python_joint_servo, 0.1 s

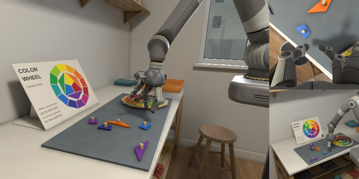R joints -41 26 -11 121 2 33 43, 467 249 88, 8 5 -100, 87 -49 4, 32, tips 0 -29 176, 30 125 157, 0 26 178, -30 120 161. Torso joints 711. Camera 121 934 341, 52 -82 -23, -84 -54 4
arm.servo_j([-0.722, 0.449, -0.199, 2.116, 0.037, 0.575, 0.752])
arm.gripper.move(0.032)
arm.move_thumb(0.000, -0.029, 0.176)
arm.move_index(0.030, 0.125, 0.157)
arm.move_middle(0.000, 0.026, 0.178)
arm.move_ring(-0.030, 0.120, 0.161)
torso.move(0.711)

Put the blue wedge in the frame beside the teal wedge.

arm.servo_j([-0.816, 0.495, -0.203, 2.064, 0.033, 0.585, 0.854])
arm.move_ring(-0.030, 0.123, 0.158)
